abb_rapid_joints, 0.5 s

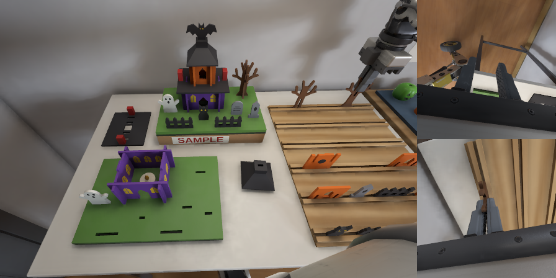R joints 87 65 -90 43 -89 88 -97, 453 -610 94, 0 0 -100, -96 26 0, 5. L joints 117 89 -106 118 95 -99 -76, 331 400 167, 0 0 -100, 97 -26 0, 34. Torso joints 348. Base. Head -17 50. Camera 114 -22 437, 61 -19 -77, -29 -96 0
T_ROB_R: MoveAbsJ [87.4,65.1,-90.0,43.1,-89.0,87.5,-96.7], vmax, fine, tool0;
T_ROB_R: g_MoveTo 4.8;
T_ROB_L: MoveAbsJ [116.7,89.4,-105.9,117.9,95.1,-99.4,-76.0], vmax, fine, tool0;
T_ROB_L: g_MoveTo 34.0;
Set_torso [348.0];
Set_base [0.0,0.0,0.0];
Set_head [-17.0,50.1];

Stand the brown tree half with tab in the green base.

T_ROB_R: MoveAbsJ [89.9,65.8,-89.7,44.9,-90.2,90.2,-95.6], vmax, fine, tool0;
T_ROB_R: g_MoveTo 0.3;
